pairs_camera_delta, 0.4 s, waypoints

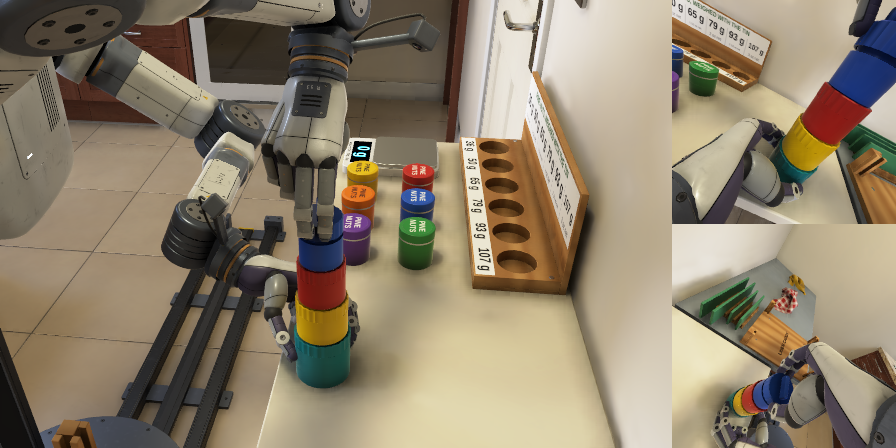R -15 -9 677, -2 85 53, -16 52 -84, 41, tips 14 16 124, 24 72 126, 6 72 125, -10 43 56, -22 41 51. L -20 143 788, 35 82 -44, -92 21 -33, 58, tips 16 -11 124, 24 -84 125, 6 -84 125, -11 -43 56, -22 -42 51. Base. Camera 582, 0 -84 -54

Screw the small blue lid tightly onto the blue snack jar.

R: position x=-2 y=+1 z=+1 rotation rx=+0.3 ry=+46.1 rz=+30.1 grip=-15 thumb thumb_x=+3 thumb_y=+22 thumb_z=-4 index index_x=-1 index_y=-10 index_z=-2 middle middle_x=+0 middle_y=-12 middle_z=-4 ring ring_x=+0 ring_y=+0 ring_z=+0 little little_x=+1 little_y=-1 little_z=+1 | L: position x=+0 y=+0 z=+0 rotation rx=+0.0 ry=-0.1 rz=+0.0 grip=-15 thumb thumb_x=+2 thumb_y=-33 thumb_z=-6 index index_x=-2 index_y=+17 index_z=-3 middle middle_x=+0 middle_y=+15 middle_z=-3 ring ring_x=+0 ring_y=+1 ring_z=+0 little little_x=+0 little_y=+0 little_z=+0 | base forward=+0 left=+0 turn_left=+0.0
